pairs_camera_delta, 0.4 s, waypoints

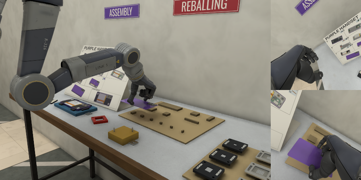R 14 50 864, -14 92 38, 71 -17 68, 39, tips 15 10 114, 14 83 113, 7 45 65, -10 42 57, -22 41 52. L -473 -354 1090, -1 97 25, -62 18 -76, 38, tips 15 -21 125, 21 -74 125, 4 -73 125, -13 -73 121, -28 -76 109. Base. Camera 335, 1 -97 -25

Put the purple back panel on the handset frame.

R: position x=-90 y=+2 z=-10 rotation rx=-0.6 ry=+0.3 rz=-0.4 grip=-16 thumb thumb_x=+0 thumb_y=+7 thumb_z=-1 index index_x=+1 index_y=-6 index_z=-1 middle middle_x=+0 middle_y=+0 middle_z=+0 ring ring_x=+0 ring_y=+0 ring_z=+0 little little_x=+0 little_y=+0 little_z=+0 | L: position x=+0 y=-1 z=+0 grip=+1 thumb thumb_x=+0 thumb_y=+0 thumb_z=+0 index index_x=+0 index_y=+0 index_z=+0 middle middle_x=+1 middle_y=+1 middle_z=+0 ring ring_x=+0 ring_y=+0 ring_z=+0 little little_x=+0 little_y=+0 little_z=+0
